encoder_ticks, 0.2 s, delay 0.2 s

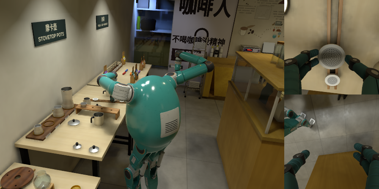R joints 95 138 -75 125 115 -97 65, 196 -491 1107, -1 -1 -100, 58 -82 0, 100, tips 0 -60 145, 12 58 146, -12 58 147. L joints 95 16 -81 51 -88 82 10, 545 -25 888, -1 1 -100, 72 -69 -1, 57, tips 0 38 146, 12 -36 147, -12 -36 147. Torso joints 481. Base. Camera -1044 971 1734, 70 -60 -39, -63 -77 5
3130,3614,1194,3474,3359,942,2792,100,0,-60,145,12,58,146,-12,58,147,3128,2230,1126,2628,1047,2981,2162,57,0,38,146,12,-36,147,-12,-36,147,481,0,0,2048

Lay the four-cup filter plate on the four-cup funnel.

3130,3614,1193,3474,3359,943,2791,101,0,-60,146,12,58,146,-12,58,146,3132,2427,1145,2870,1068,3014,2224,42,0,29,144,12,-29,146,-12,-28,146,481,0,0,2048
